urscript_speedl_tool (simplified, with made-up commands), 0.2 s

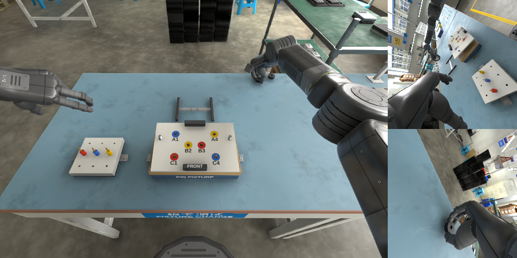R 285 461 642, 32 94 11, -33 0 94, 22, tips 15 27 124, 24 65 125, 6 64 125, -10 40 65, -21 39 58. L -325 312 308, -7 91 42, -99 0 -17, 96, tips 15 12 123, 23 -106 124, 6 -106 126, -10 -40 66, -22 -39 59. Base. Head 0 44. Camera 1279, 0 79 62, 100 0 0

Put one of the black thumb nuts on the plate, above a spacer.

right: speedl(in_tool([-0.004, -0.008, -0.067, 0.00, 0.00, 0.00]), a=5)
right: rq_move(235)
right: set_thumb([0.000, 0.008, -0.001])
right: set_index([0.000, -0.005, -0.002])
right: set_middle([0.000, 0.000, 0.000])
right: set_ring([0.000, 0.000, -0.009])
right: set_little([0.001, 0.003, -0.009])
left: speedl(in_tool([0.000, 0.000, 0.000, 0.00, 0.00, 0.00]), a=5)
left: rq_move(0)
left: set_thumb([0.000, 0.000, 0.000])
left: set_index([0.000, 0.000, 0.000])
left: set_middle([0.000, 0.000, 0.000])
left: set_ring([0.000, 0.000, 0.000])
left: set_little([0.000, 0.000, 0.000])
set_base([0.000, 0.000, 0.00])
set_head([0.00, 0.00])
